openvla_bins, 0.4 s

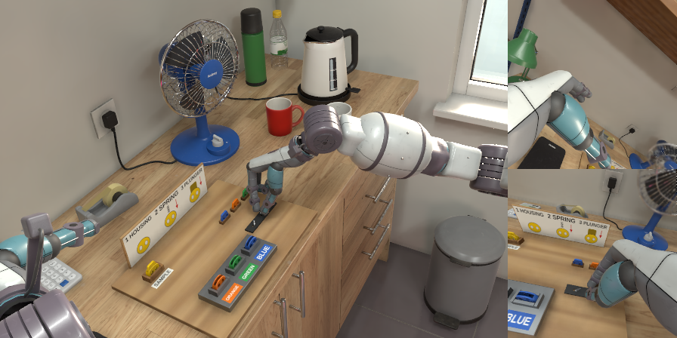R 17 89 1263, -14 94 31, -78 -30 55, 0, tips 21 47 153, 25 68 155, 8 54 86. L -273 76 631, 7 -26 96, 100 -4 -9, 119, tips 21 13 152, 30 -130 154, 6 -130 154. Camera 873, -8 -80 -60

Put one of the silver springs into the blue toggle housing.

118 137 82 126 131 124 0 128 128 128 128 128 128 128 128 128 128 128 128 128 128 128 255 128 128 128 128 128 128 128 128 128
